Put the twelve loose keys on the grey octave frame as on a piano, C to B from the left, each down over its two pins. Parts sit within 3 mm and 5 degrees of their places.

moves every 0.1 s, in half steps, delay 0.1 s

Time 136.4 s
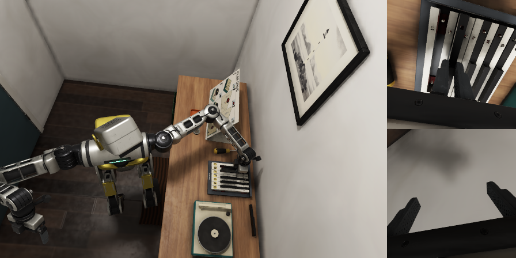C559 R376776279494591458595491469110e322763327 L604834381500600500496500400010e555768433

L500514500
L500516500
L500520500
L500524500
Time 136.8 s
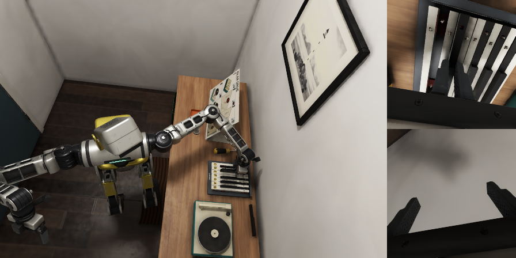C559 R376776279494591458595491469110e322763327 L604838381500600500496500400010e555768433

L500518500
L500510500
L500504500
hold
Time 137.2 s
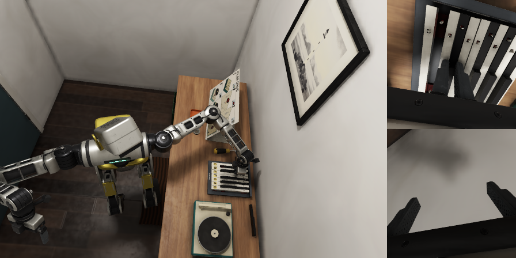C559 R376776279494591458595491469110e322763327 L604841381500600500496500400010e556768432

hold
L500500500500500500510
L500500500500500500505
hold
hold
